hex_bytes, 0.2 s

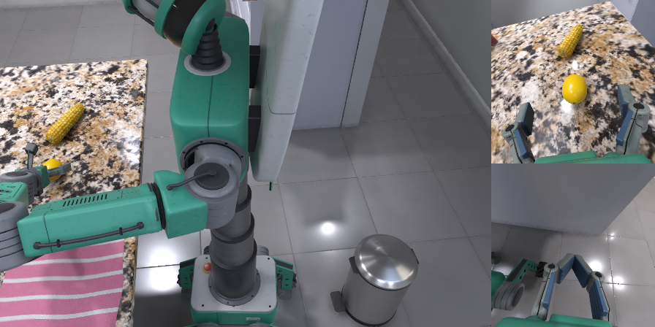R -238 1382 1174, -71 71 -2, -2 0 100, 0. L -572 957 857, -14 58 81, 98 0 17, 116. Base. Camera 1951, 0 74 68, 100 0 0

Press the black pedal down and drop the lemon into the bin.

800800800800800800FFF79C7FD9C8800800800000800800800
